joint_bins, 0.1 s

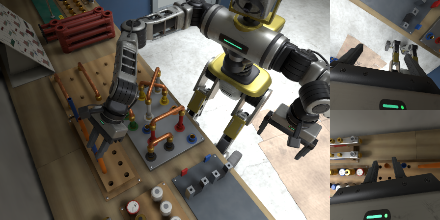R joints 95 11 -86 56 -117 74 53, 684 -87 1000, 59 -6 -81, -11 -99 0, 36. L joints 111 75 -81 122 -69 111 -129, 320 310 1043, 0 0 -100, 0 -100 0, 110. Torso joints 351. Base. Camera 827 283 1682, -46 -37 -81, -66 75 4

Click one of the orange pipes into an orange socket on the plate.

125 129 127 130 126 125 130 84 128 128 128 128 128 128 128 255 128 128 128 128
